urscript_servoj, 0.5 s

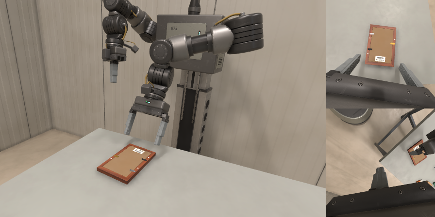R joints 125 15 -130 114 -44 7 -155, 517 -110 1006, 20 13 -97, 31 93 19, 0. L joints 89 15 -106 92 -69 -31 164, 625 121 878, 50 4 -87, -1 -100 -6, 110. Torso joints 730. Camera 1044 426 1161, -82 -46 -34, -51 85 8
servoj([2.1747, 0.2559, -2.2616, 1.9926, -0.7610, 0.1296, -2.7053]) # right
rq_move(255) # right
servoj([1.5557, 0.2612, -1.8512, 1.6085, -1.2066, -0.5446, 2.8628]) # left
rq_move(0) # left
set_torso([0.730])

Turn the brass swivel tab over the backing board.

servoj([2.1779, 0.2564, -2.2605, 1.9922, -0.7620, 0.1334, -2.7053]) # right
rq_move(254) # right
servoj([1.6292, 0.2604, -1.8659, 1.6437, -1.2286, -0.4822, 2.7443]) # left
set_torso([0.729])
